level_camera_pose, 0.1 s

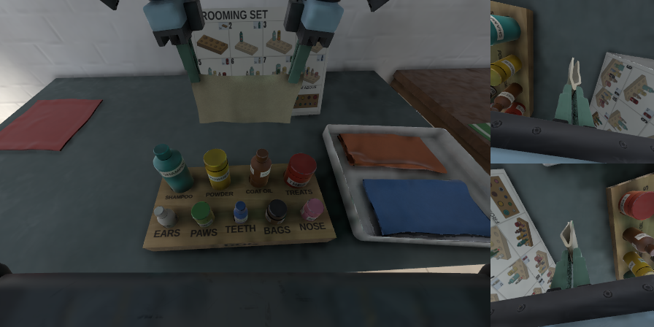R 106 179 363, -10 100 0, -1 0 -100, 5. L -109 177 362, 10 100 0, 0 0 100, 5. Base. Head 0 54. Camera 386, 0 81 58, 100 0 0
R526545341490600500499500400005 L473544341510600500500500600005 B500500500 E500500

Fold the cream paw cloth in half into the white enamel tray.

R526545341490600500499500400004 L473544341510600501500499600004 B496465497
